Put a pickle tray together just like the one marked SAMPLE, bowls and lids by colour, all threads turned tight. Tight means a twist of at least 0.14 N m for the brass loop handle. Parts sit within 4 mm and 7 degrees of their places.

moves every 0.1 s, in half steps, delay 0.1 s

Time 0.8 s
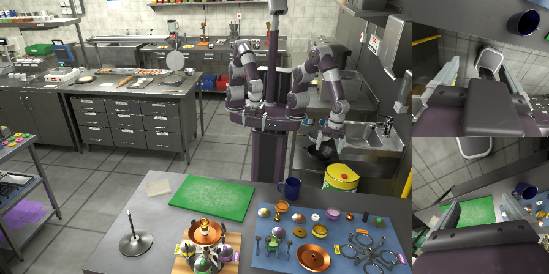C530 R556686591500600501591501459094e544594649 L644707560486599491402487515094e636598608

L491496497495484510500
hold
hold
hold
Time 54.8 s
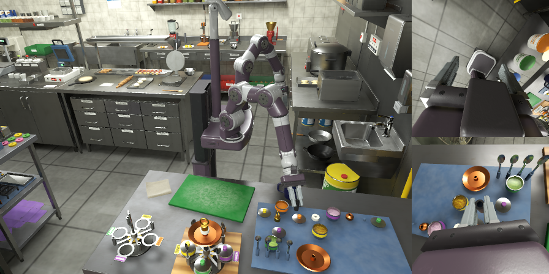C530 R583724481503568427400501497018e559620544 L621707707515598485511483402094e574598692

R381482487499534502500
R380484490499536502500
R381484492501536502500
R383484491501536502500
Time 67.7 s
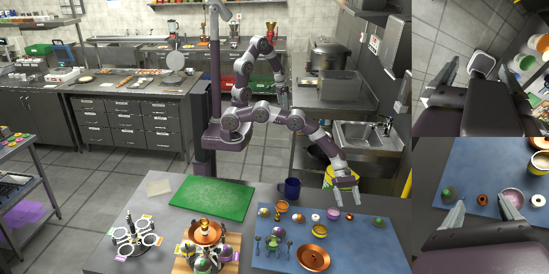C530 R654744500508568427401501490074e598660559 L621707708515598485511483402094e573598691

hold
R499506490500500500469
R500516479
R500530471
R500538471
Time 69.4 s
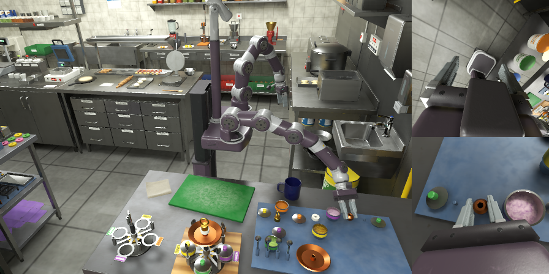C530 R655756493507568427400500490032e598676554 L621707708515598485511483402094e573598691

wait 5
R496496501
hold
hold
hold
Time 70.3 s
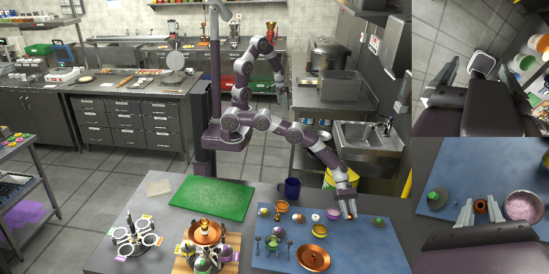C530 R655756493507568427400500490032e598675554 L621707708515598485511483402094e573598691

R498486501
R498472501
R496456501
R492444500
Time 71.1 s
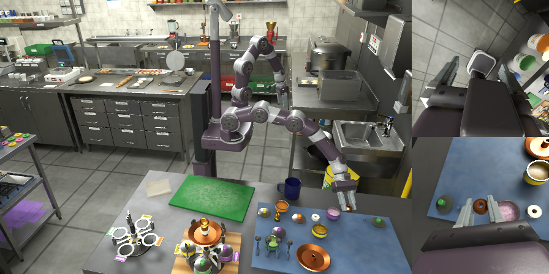C530 R646741492506568427400501493032e594652553 L621707708515598485511483402094e573598691

R387470486501516502500
R387472486501516502500
R387474486501516502500
R385474486501518502500
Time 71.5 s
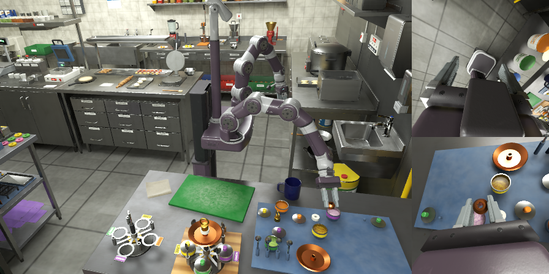C530 R623734490498568427400501503032e585638551 L621707707515598485511483402094e573599691

R383476487501518502500
R386476488501520502500
R385476486499522502500
R385478486498522501500
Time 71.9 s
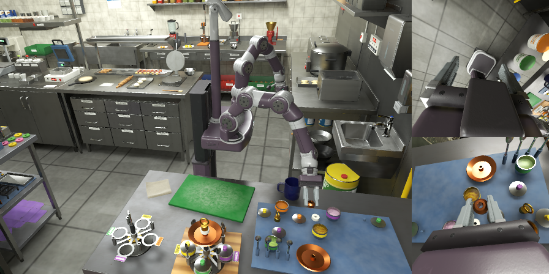C530 R599729487489569428401501516032e574629548 L621706707515598485511483402094e573599691

R385478486500524500500
R386478488501524502500
R386480488501526502500
R384480489501528502500
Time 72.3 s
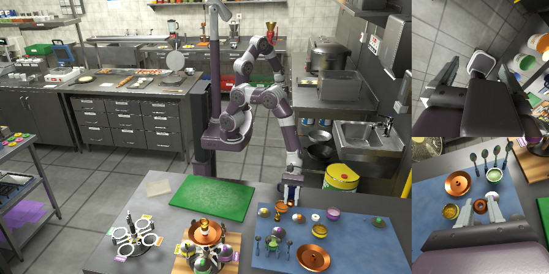C530 R576725485477569431405501532032e564623546 L621707707515598485511483402094e573599691

R382478489498528501500e456474480 Le500502500
R382480489498528501500e455478482
R384482489501530502500
R384482491501530502500
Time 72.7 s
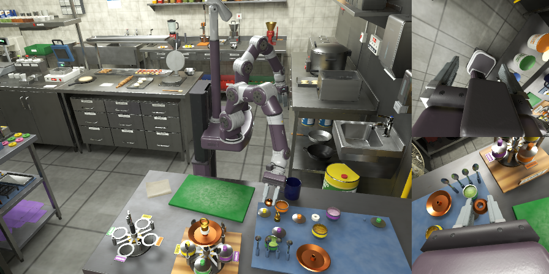C530 R551721482464568436413501550032e553618542 L621707707515598485511483402094e573599691

R384480491501530502500
R384480491501532502500
R384480491498532501500
R387482492498530501500
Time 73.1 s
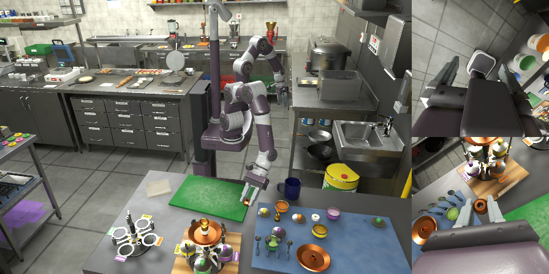C530 R527717480451569447427500568032e542615539 L621706707515598485511483402094e573599691

R385482493501530502500
R384482491501530502500
R386484490499528502500
R389484491499528502500
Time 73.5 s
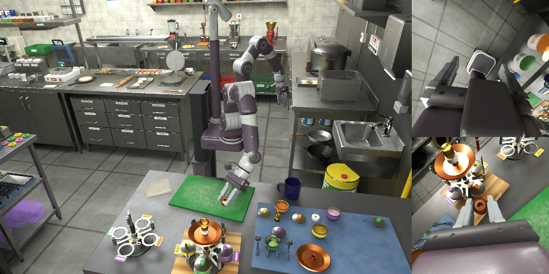C530 R503714479441569458442500582032e530614536 L621706707515598485511483402094e573599691

R387484492498526501500
R389484491498524501500
R389484491501524502500
R389484491501522502500
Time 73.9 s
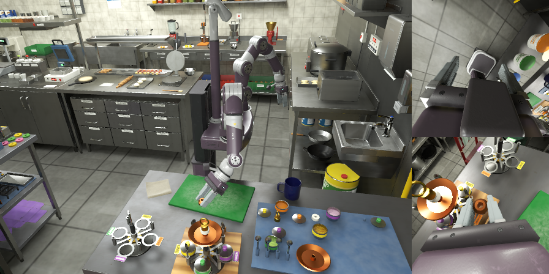C530 R479711477434569469458501591032e519614533 L620706707515598485511483402094e573599691

R388486490498520501500
R389486491498520501500
R389486491499518502500
R388488490501516502500
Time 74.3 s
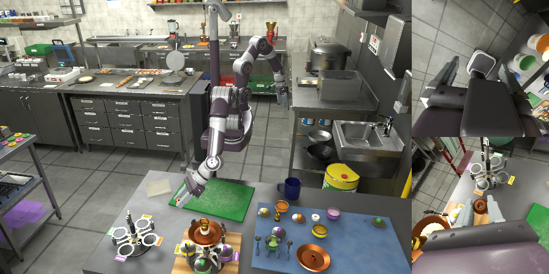C530 R455709475430569480473501596032e507617530 L620706707515598485511483402094e573599691

R388488490501516502500
R391488491499516502500
R402490492499514502500
R415492494499512502500
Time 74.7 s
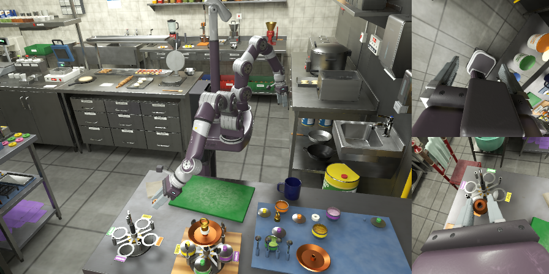C530 R432707473428569489484500599032e496623527 L620706707515598485511483402094e573599691

R436494494499508502500
R455496497498504501500
R477496499498502501500
hold
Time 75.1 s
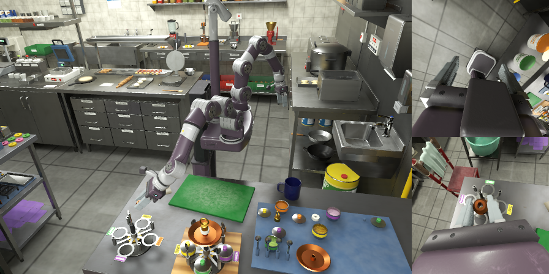C530 R419707472428569492490500599032e490627526 L620706707515598485511483402094e573599691

hold
hold
hold
hold
R505498503
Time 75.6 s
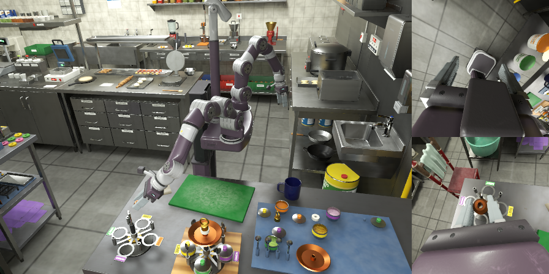C530 R419707472427568492490501599032e490628526 L620706707515598485511483402094e573599691

hold
hold
hold
R487498500
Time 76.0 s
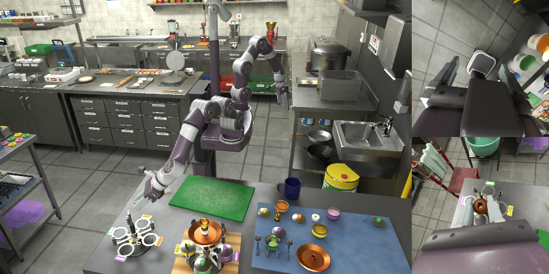C530 R420707472427568492490501599032e491627526 L620706707515598485511483402094e573599691

R475498499
R464502498
R459504496
R463502496
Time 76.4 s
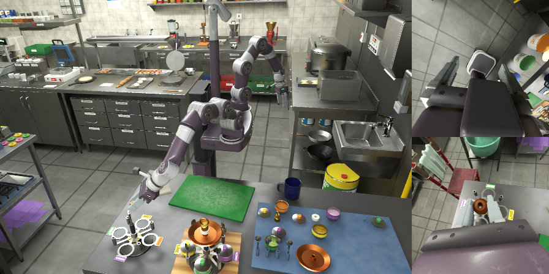C530 R412708471428569493490500600032e486631525 L620706707515598485511483402094e573599691

R477502499
R485502500
R492504502
R498506501
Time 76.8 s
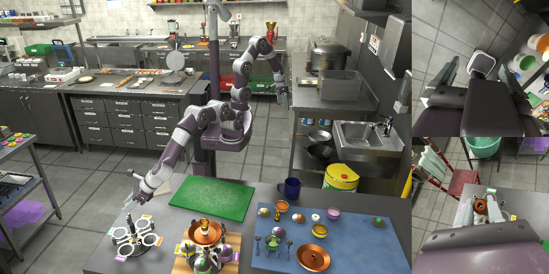C530 R408709471428569492490500599032e484634525 L620706707515598485511483402094e573599691

R502512501
R502514501
R502514501
R502514501
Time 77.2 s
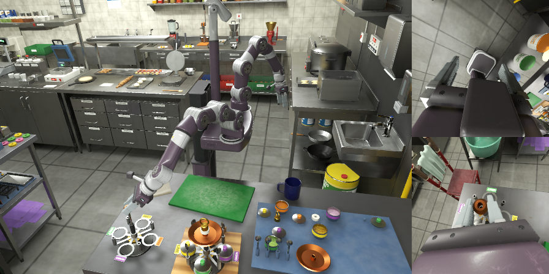C530 R408712470427568492490500599032e484636524 L620706707515598485511483402094e573599691

R502514501
R501514502
R501516502
R502524501
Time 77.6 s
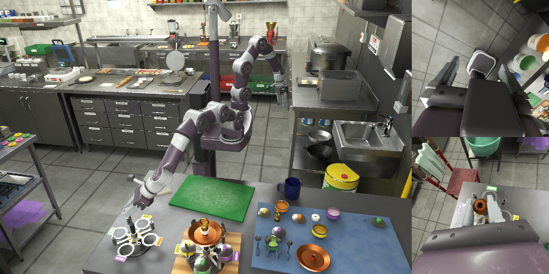C530 R408716470428568492490501599032e483639523 L620706707515598485511483402094e573599691

R502534501
R502540501
R502542501
R502532501
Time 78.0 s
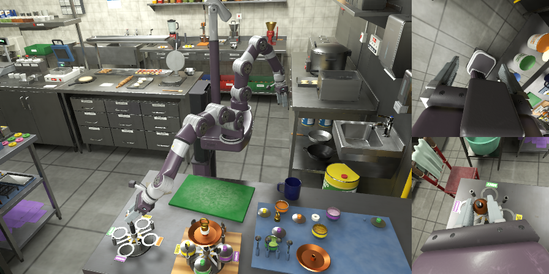C530 R408725470427568492490500600032e482645522 L620706707515598485511483402094e573599691

R501522502
R501512502
R503508503
R502504501
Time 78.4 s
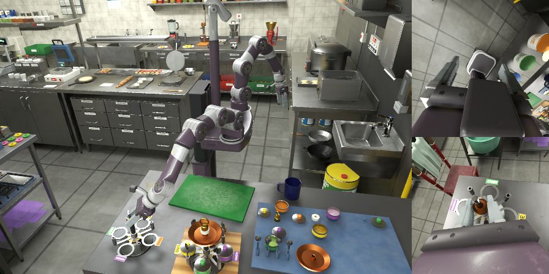C530 R408729471427568492490501599032e482648521 L620706707515598485511483402094e573599691

R502502501500500500511
hold
hold
hold
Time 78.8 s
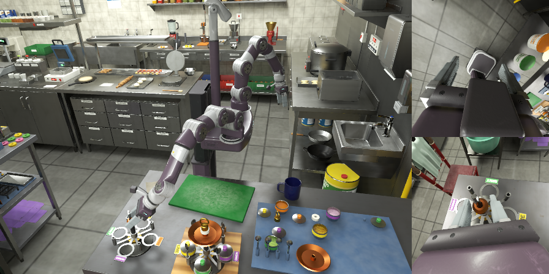C530 R408729470427568492490501599043e482648521 L620706707515598485511483402094e573599691

hold
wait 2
R507488502
R516476504
R530464503
